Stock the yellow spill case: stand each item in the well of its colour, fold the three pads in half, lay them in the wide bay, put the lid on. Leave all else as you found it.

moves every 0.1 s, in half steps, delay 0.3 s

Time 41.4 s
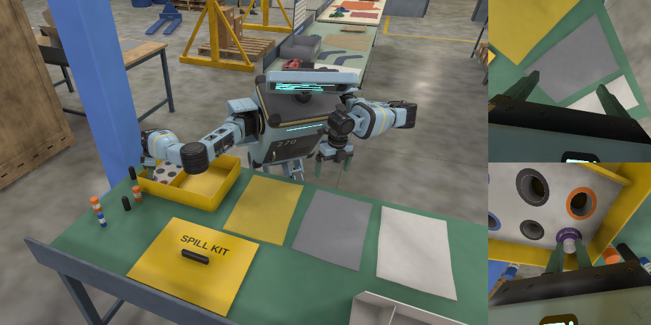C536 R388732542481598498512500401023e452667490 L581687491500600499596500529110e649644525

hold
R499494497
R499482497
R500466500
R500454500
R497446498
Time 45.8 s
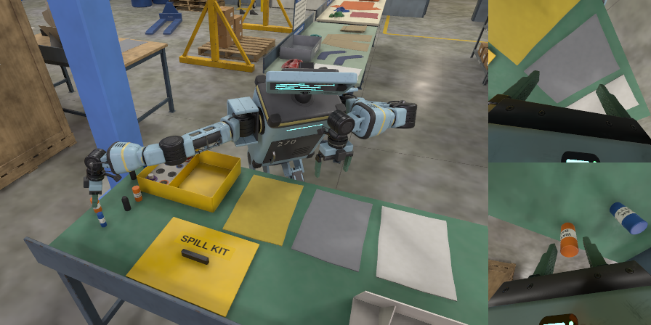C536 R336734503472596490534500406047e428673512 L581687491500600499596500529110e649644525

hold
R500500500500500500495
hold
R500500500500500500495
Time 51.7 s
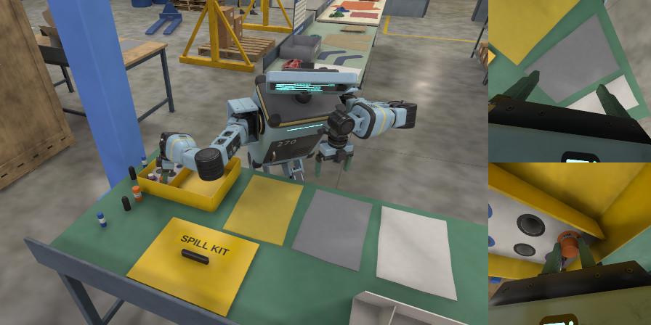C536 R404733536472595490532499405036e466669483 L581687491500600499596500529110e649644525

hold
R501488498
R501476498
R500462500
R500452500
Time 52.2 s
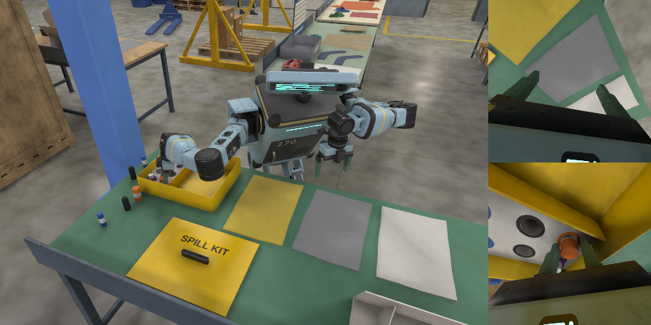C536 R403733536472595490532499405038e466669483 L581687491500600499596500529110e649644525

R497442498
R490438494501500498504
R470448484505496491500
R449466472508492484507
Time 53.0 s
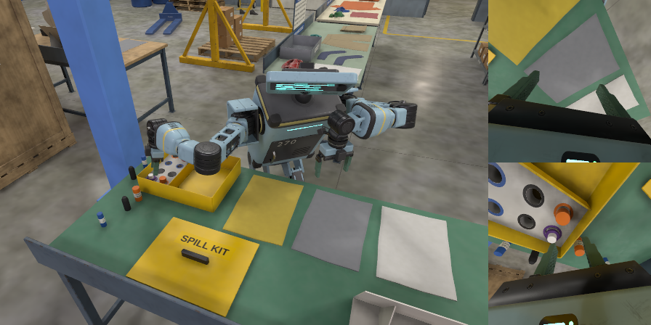C536 R395715532481598493536500407049e464663484 L581687491500600499596500529110e649644525

R454522475507492485500
R463532480
R476532485
R488526493499500502503
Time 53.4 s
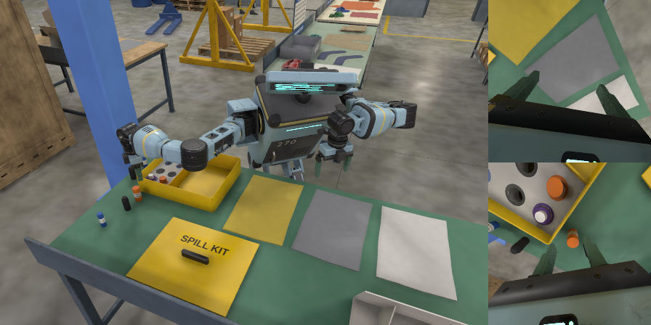C536 R381716524500600500544500410052e452663490 L581687491500600499596500529110e649644525

R497514498
hold
R500500500
hold
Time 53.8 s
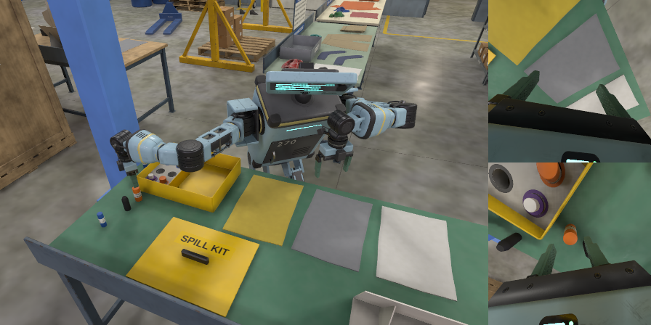C536 R377722521500600501545500411055e448666492 L581687491500600499596500529110e649644525

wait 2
R502508501500500500497
R503516499
R501524498
R501530498498500499500
R501532498
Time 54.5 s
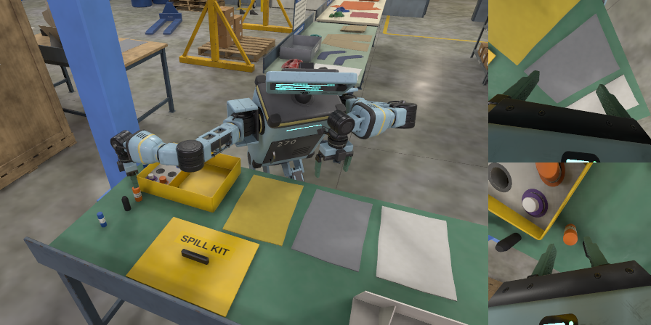C536 R377723521500600500545500411052e448666492 L581687491500600499596500529110e649644525

R501530498
R500524500499500502497
R502516501500500500497
R502508501
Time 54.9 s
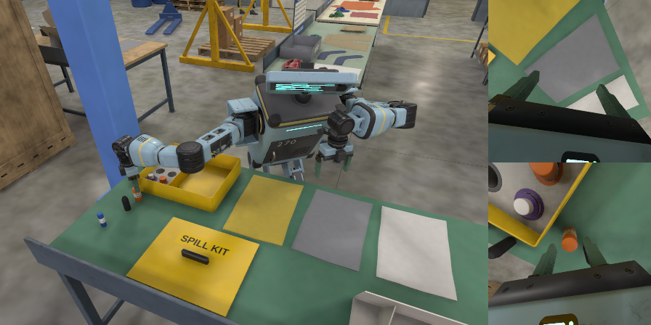C536 R377729521501600500545499411052e448668492 L581687491500600499596500529110e649644525

hold
hold
hold
hold
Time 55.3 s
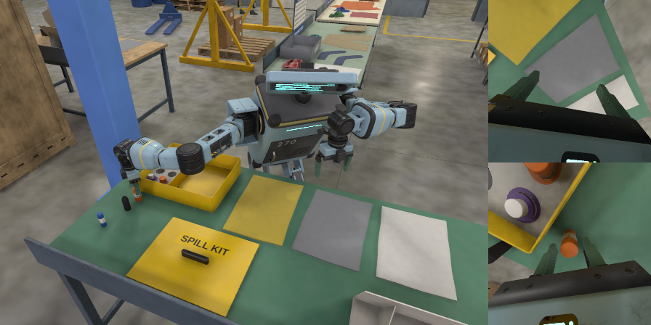C536 R377733521501600500545499411049e448669492 L581687491500600499596500529110e649644525

hold
R500500500500500500494
R500502500
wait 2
R500500500500500500495
hold
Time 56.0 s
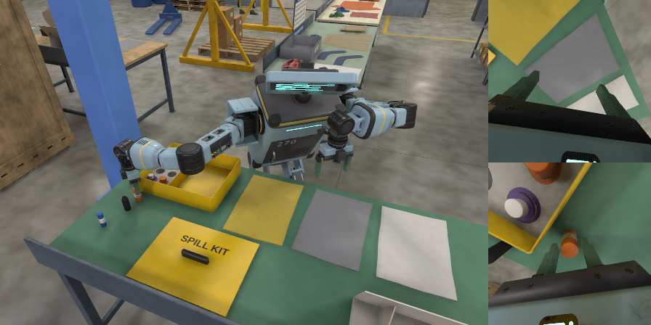C536 R377733521501600500545499411043e448669492 L581687491500600499596500529110e649644525

R500500500500500500495
hold
R500500500500500500495
hold
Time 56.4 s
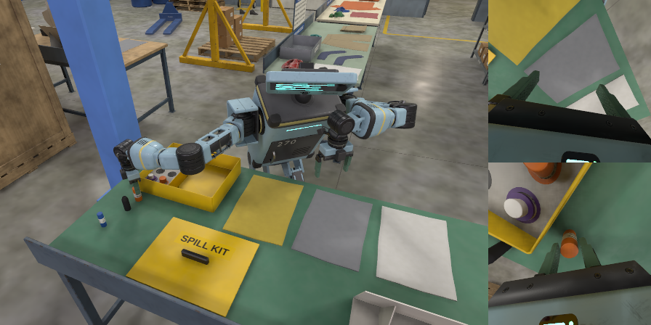C536 R377733521501600500545499411038e448669492 L581687491500600499596500529110e649644525

R500500500500500500495
hold
R500498500500500500495
R500488500500500500504
R500476500
R502462501
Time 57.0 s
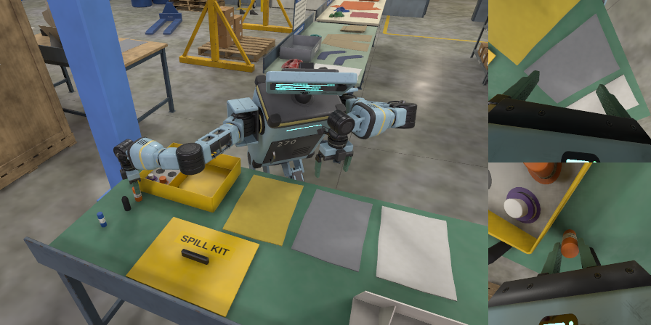C536 R377733521501600500545499411031e448669492 L581687491500600499596500529110e649644525

R501448503
R502432504
R505420510
R514416527
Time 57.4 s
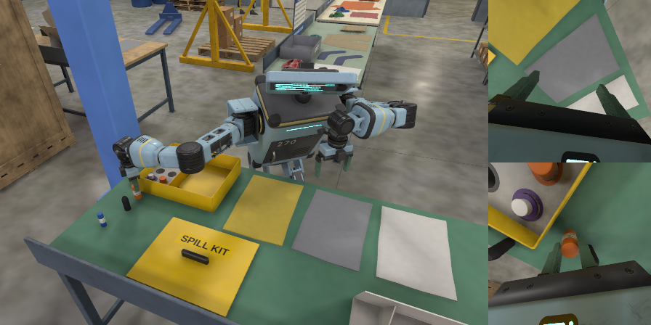C536 R377728521501600500545500411030e448668492 L581687491500600499596500529110e649644525

R521420546500502500500
R532442566500506500500
R539466582500512500500
R543484591500514500500
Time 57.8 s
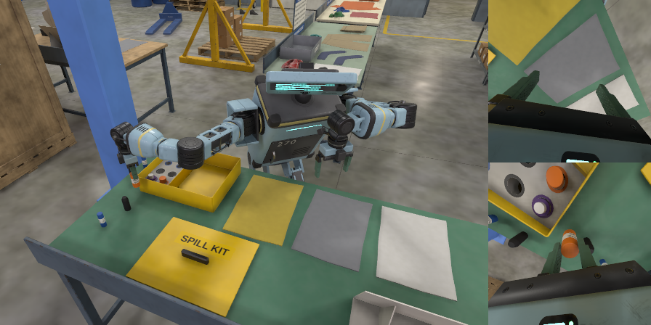C536 R379712524500600500545500411030e448662492 L581687491500600499596500529110e649644525

R543496594501512498500
R543500594501512498500
R542500596502512501500
R543500594502510501500
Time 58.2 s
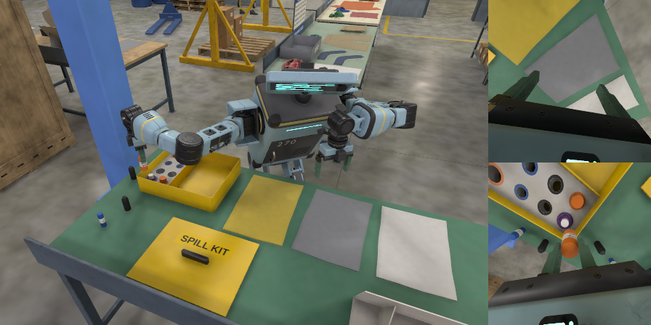C536 R387703541500600499539499408030e447659494 L581687491500600499596500529110e649644525

R543500594501510498500
R543500594501512498500
R542500593500512500500
R540504585500512500500
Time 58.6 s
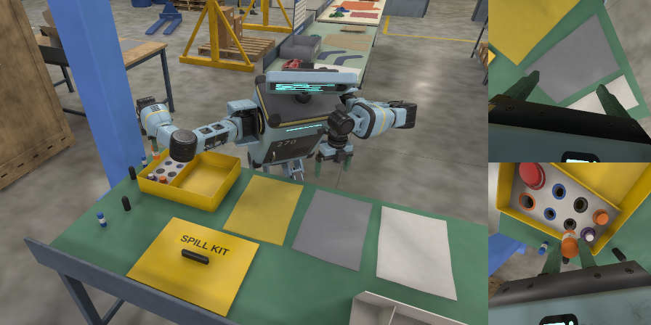C536 R396703562499600500531500405030e440659499 L581687491500600499596500529110e649644525

R536512576503512499500
R528528559503508499500
R517544541
R510554522
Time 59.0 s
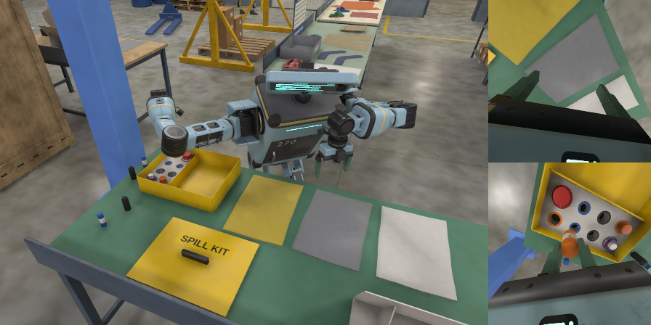C536 R405704581500600499522499403030e430660510 L581687491500600499596500529110e649644525

R504556509
R499544502
R500528500
R500514500
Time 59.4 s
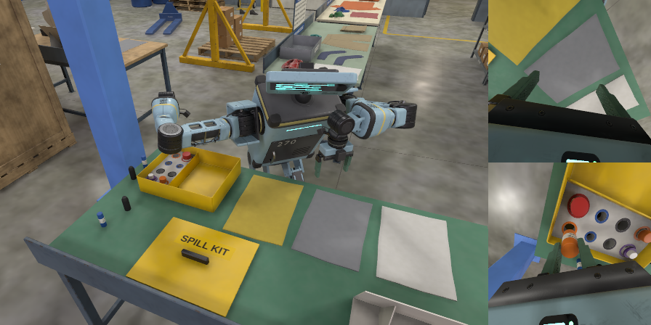C536 R409712591500600500519500402030e426662516 L581687491500600499596500529110e649644525

hold
hold
hold
R499508497
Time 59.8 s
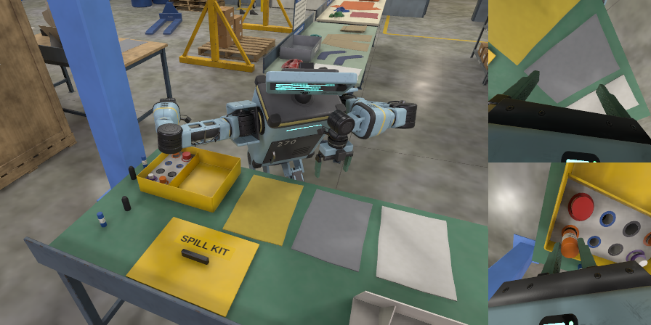C536 R409719591500600500519500402030e426662516 L581687491500600499596500529110e649644525

R498516496
R497518498
R498516499
R500516500
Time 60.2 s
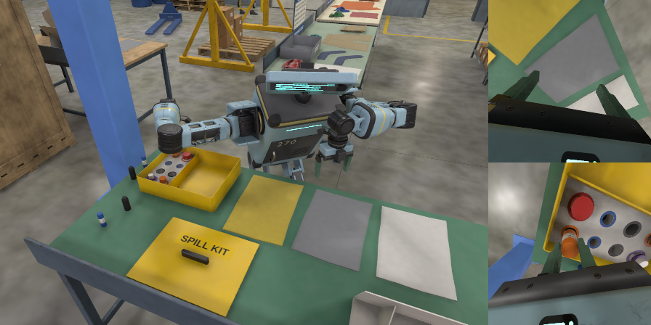C536 R409720591500600500519500402030e426662516 L581687491500600499596500529110e649644525

R500516500
R500520500
R500524500
R500528500
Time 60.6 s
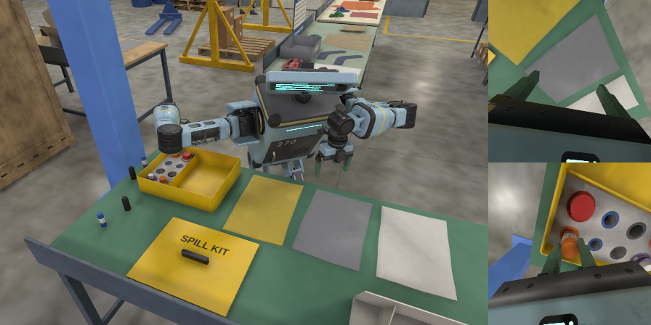C536 R409724591500600500519500402030e426662516 L581687491500600499596500529110e649644525

R500528500
R500526500
R500522500
R500514500
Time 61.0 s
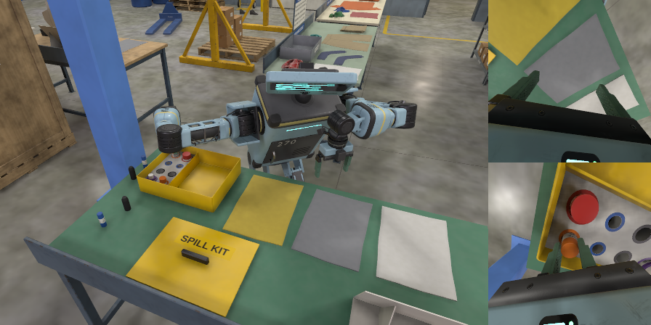C536 R409730591500600500519500402030e425662516 L581687491500600499596500529110e649644525

hold
hold
R500506500
R500504500500500500510
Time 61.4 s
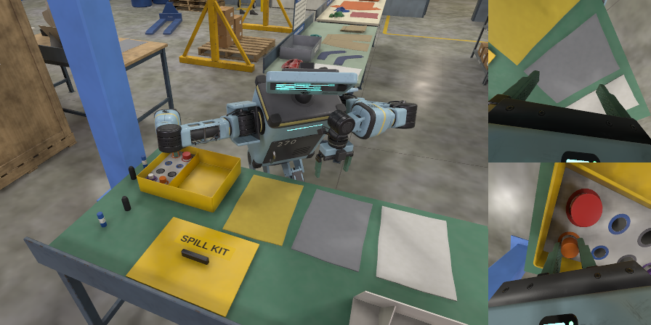C536 R409733591500600500519500402030e425662517 L581687491500600499596500529110e649644525

R500504500500500500507
hold
hold
hold
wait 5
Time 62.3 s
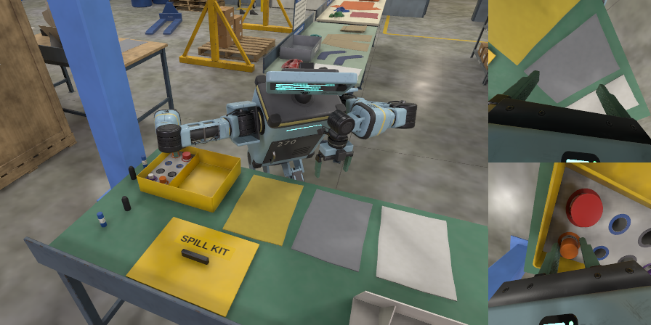C536 R409733591500600500519500402037e425662517 L581687491500600499596500529110e649644525

R500490500
R500478500
R500466500
R499456497
R497446498
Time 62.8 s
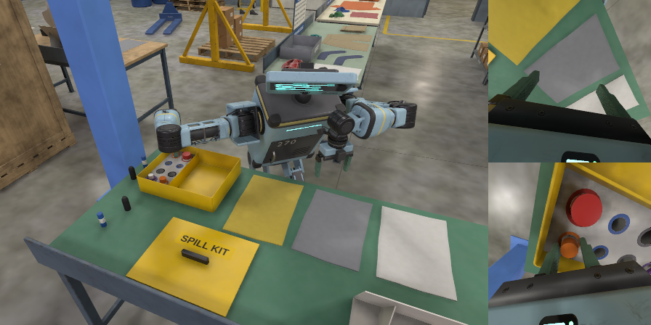C536 R409732591500600500519500402037e425662517 L581687491500600499596500529110e649644525

R489444498500502500500
R468454495500508500500
R445468490498514499504
R427484486498520499500
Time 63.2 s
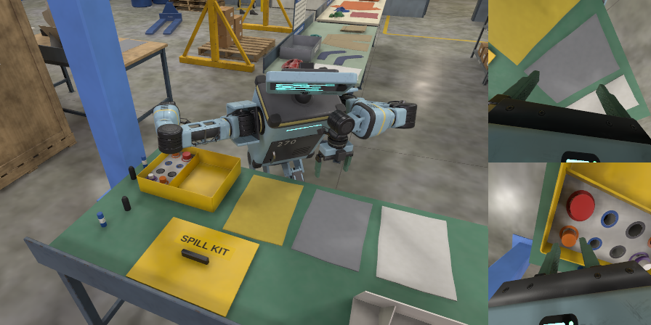C536 R409722590500600500519500402037e426662516 L581687491500600499596500529110e649644525

R412494484500524500500
R405500482499526502500
R410502483499526502504
R422506486499524502500
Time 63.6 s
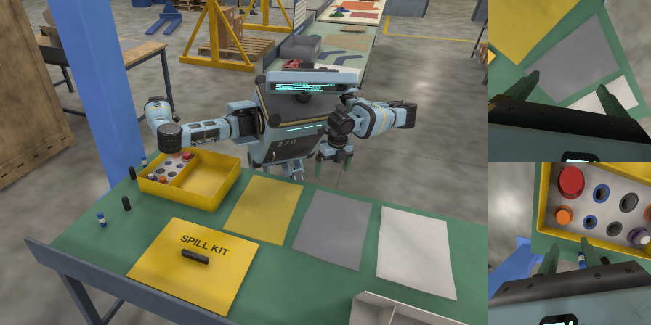C536 R396715588501600500507500400041e425662517 L581687491500600499596500529110e649644525

R435512488499522502500
R448524489499514502500
R463530492
R477528495
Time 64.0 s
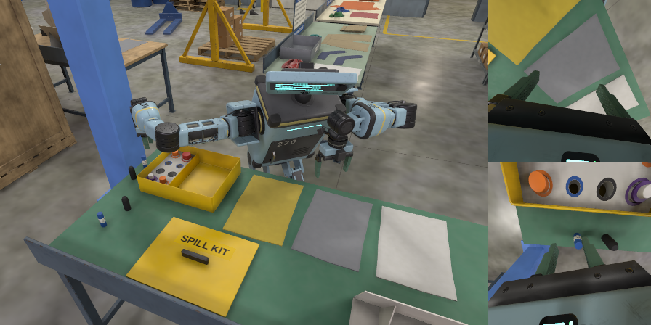C536 R377716585501600500488500401045e422664522 L581687491500600499596500529110e649644525

R487522499
R496512500
hold
hold
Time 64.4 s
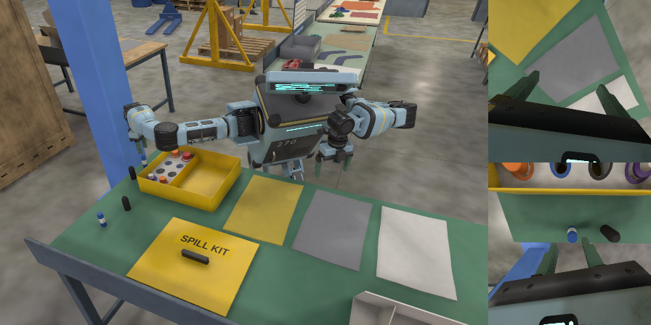C536 R370722583500600499484499401045e420665525 L581687491500600499596500529110e649644525

hold
R499508497
R500516496503500499497
R500524496
R500530493
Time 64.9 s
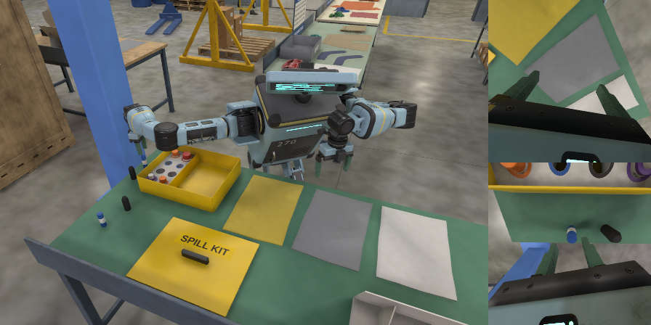C536 R370723583500600499484499401045e420665525 L581687491500600499596500529110e649644525

R500534496
R499532497
R500526500
R499518502
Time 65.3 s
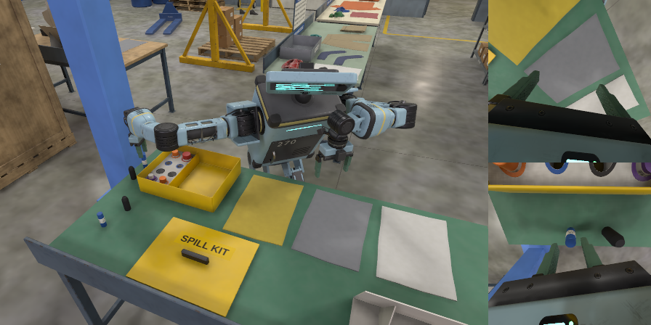C536 R370728582500600501484501401042e420665525 L581687491500600499596500529110e649644525

R501510503
hold
R501500498
hold
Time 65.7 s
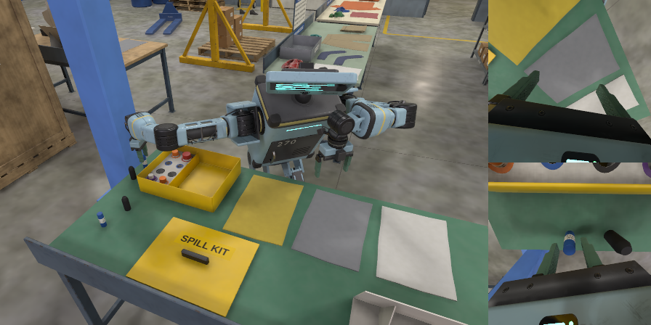C536 R370734582500600501484501401042e420666525 L581687491500600499596500529110e649644525

hold
hold
R500500500500500500495
hold
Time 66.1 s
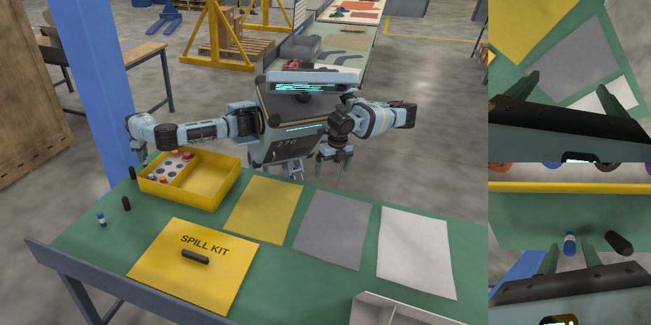C536 R370734582500600501484501401042e420666525 L581687491500600499596500529110e649644525

R500500500500500500497
hold
R500500500500500500495
hold
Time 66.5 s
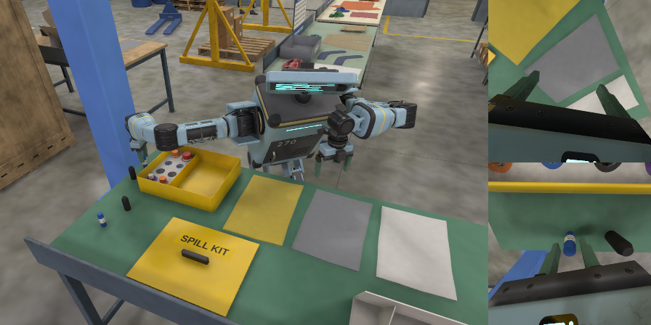C536 R370734582500600501484501401034e420666525 L581687491500600499596500529110e649644525

R500500500500500500495
hold
R500500500500500500495
hold
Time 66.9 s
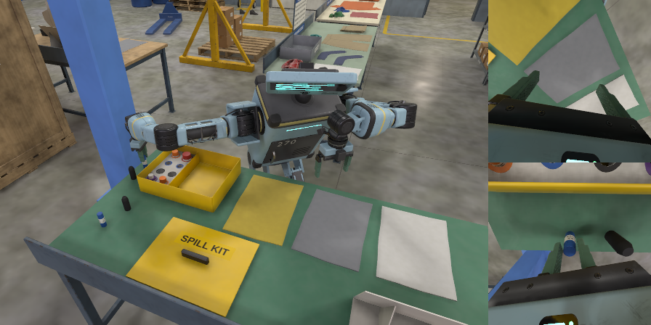C536 R370734582500600501484501401024e420666525 L581687491500600499596500529110e649644525

R500500500500500500495
hold
R500494500500500500495
R500484500500500500504
R500468500
R500452500
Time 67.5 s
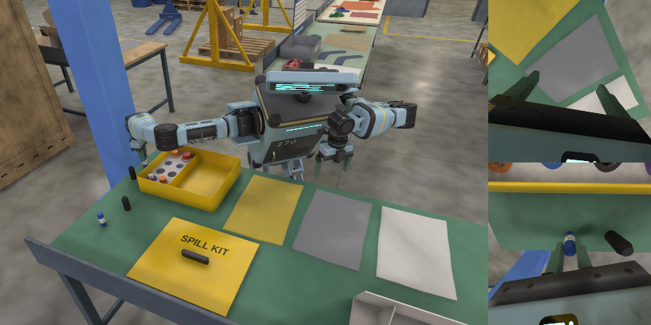C536 R370734582500600501484501401022e420666525 L581687491500600499596500529110e649644525

R503438499
R504424500
R515416498
R535416493
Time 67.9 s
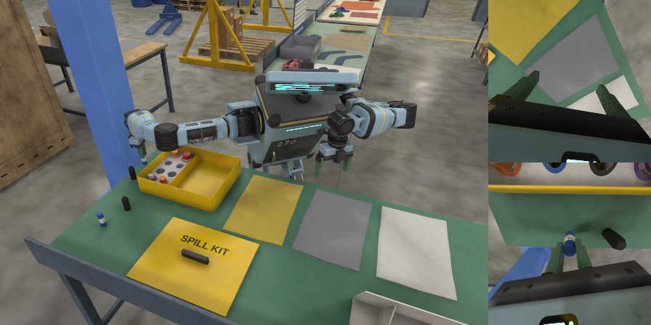C536 R370729582500600501484501401022e421665524 L581687491500600499596500529110e649644525

R559430487
R583456483
R594482480
R596500481
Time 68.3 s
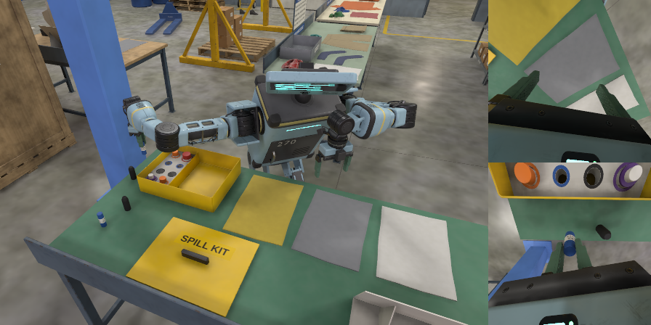C536 R374710581500600501484501401022e422664521 L581687491500600499596500529110e649644525

R583518483499498497500
R561536488
R539550493
R520556498
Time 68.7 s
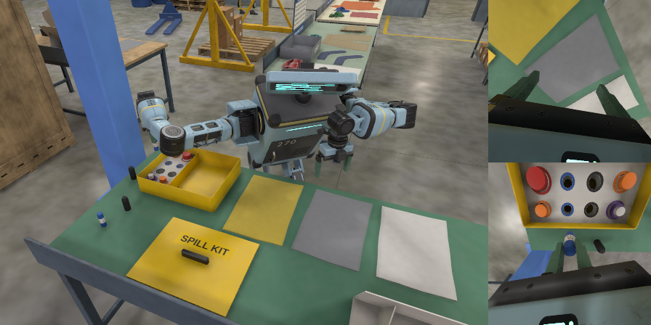C536 R393704577499600500484500401022e430661510 L581687491500600499596500529110e649644525

R507550500
R503538499
R501522498
hold
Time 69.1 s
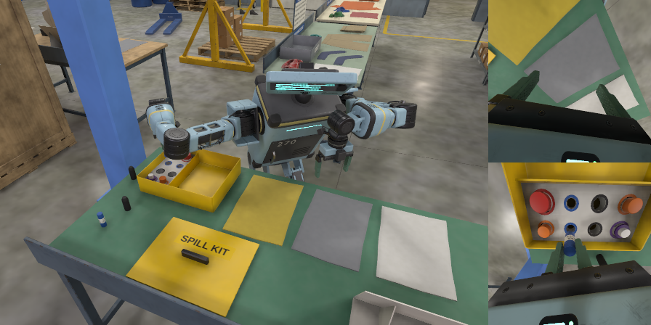C536 R402714575500600500485500401022e434661505 L581687491500600499596500529110e649644525

hold
hold
R498508499
R497518498
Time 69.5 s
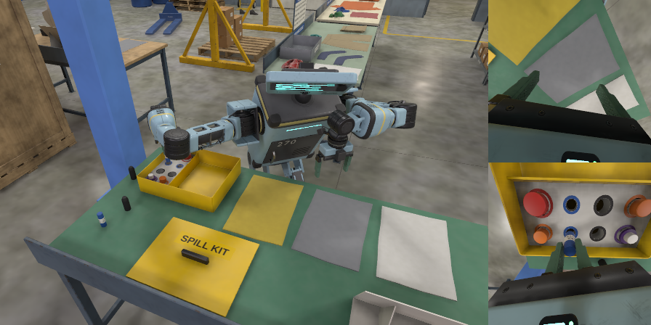C536 R403719575501600500485500401022e434661505 L581687491500600499596500529110e649644525

R498520499
R499516502
R499514502
R498516499
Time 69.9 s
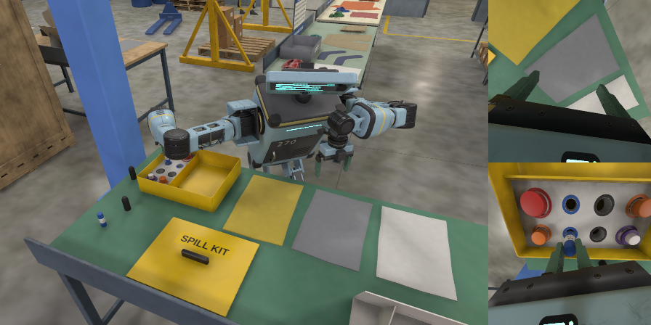C536 R402721575501600500485500401022e434661505 L581687491500600499596500529110e649644525

R498520499
R500524500
R500526500
R499528502
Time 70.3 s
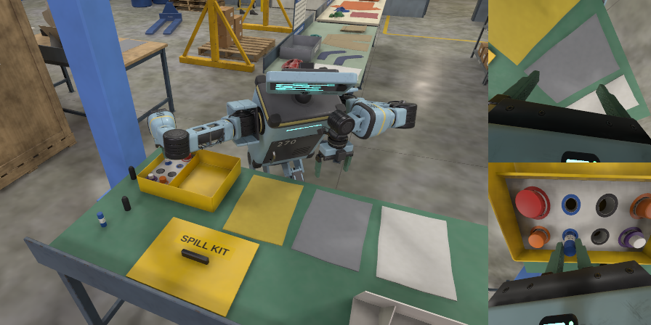C536 R402725575501600500485500401022e434662505 L581687491500600499596500529110e649644525

R499526502
R498522499
R498512499
hold
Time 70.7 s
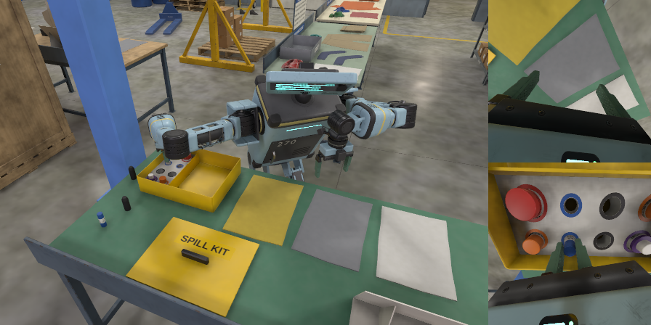C536 R402731575501600500485500401022e433662506 L581687491500600499596500529110e649644525

hold
R499506502499500502510
R500506500499500502509
R500504500
hold
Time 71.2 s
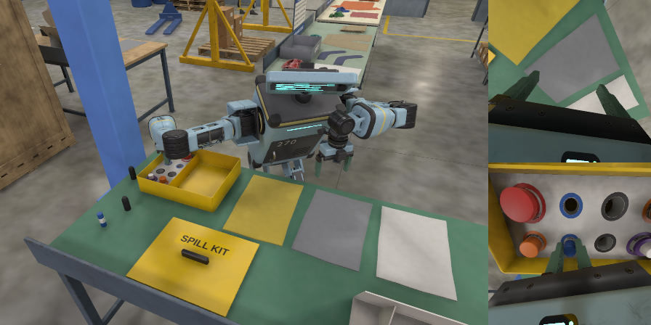C536 R402733575501600500485500401022e433662506 L581687491500600499596500529110e649644525

R500498500
hold
hold
R500488500
R500476500
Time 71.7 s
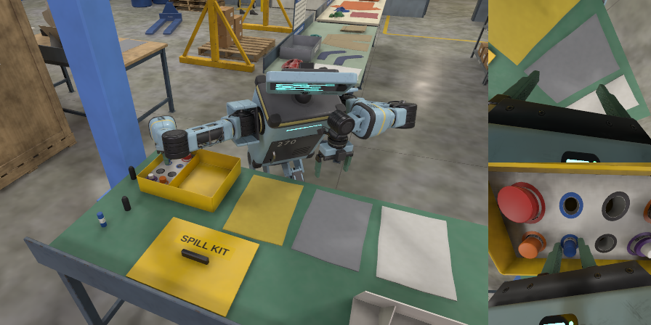C536 R402734575500600500485500401031e433662507 L581687491500600499596500529110e649644525

R500462500
R499450497
R496440491
R489438479
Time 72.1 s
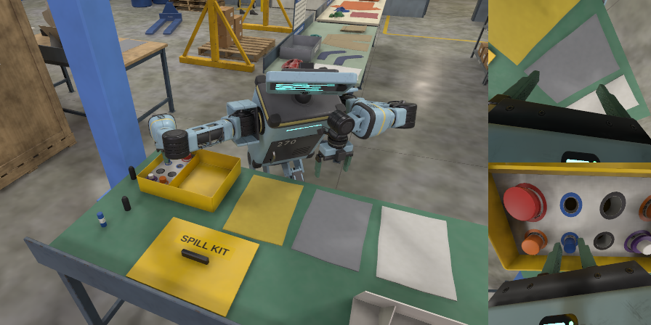C536 R402731575500600500485500401031e433662506 L581687491500600499596500529110e649644525

R475450457500494500500
R463468433501488503503
R454484418499482506500
R451494412498480508500
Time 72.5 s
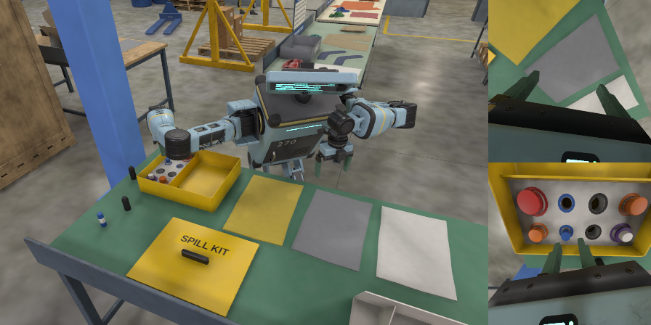C536 R400717572500600500485500401031e435661504 L581687491500600499596500529110e649644525

R447500410499480506500
R447502410499480506504
R447500410498480508500
R447500410498480508500
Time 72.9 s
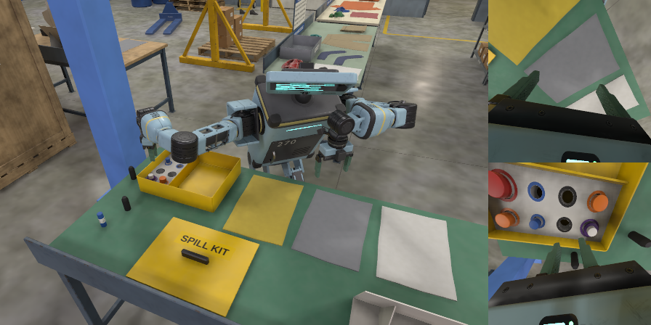C536 R390714554496600499499499400034e442660497 L581687491500600499596500529110e649644525

R449500411499480506500
R450500409499480506503
R450500409498480508500
R447500410498480508500
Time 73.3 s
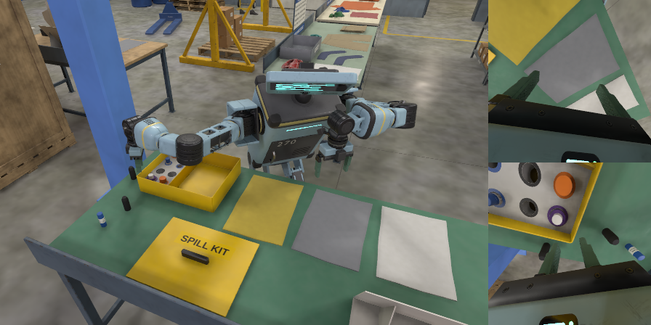C536 R379714534491600497514498401038e447660493 L581687491500600499596500529110e649644525

R447500410498480508500
R449500411498480508503
R449500411498480508500
R449502411499480506500
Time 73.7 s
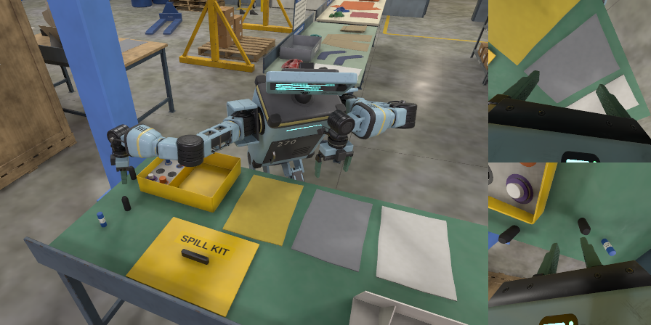C536 R368714514487599495529499404041e448660493 L581687491500600499596500529110e649644525

R451508419499482506500
R456516429499484506500
R466526444500490504500
R475534459499496502503
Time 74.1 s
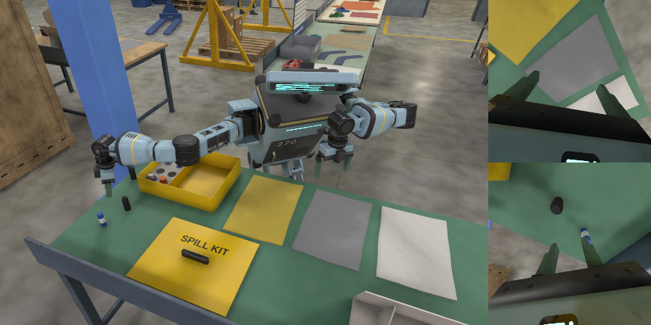C536 R357714494484598491543499410044e444662496 L581687491500600499596500529110e649644525

R482530475
R488520486
R495510492499500502500
hold
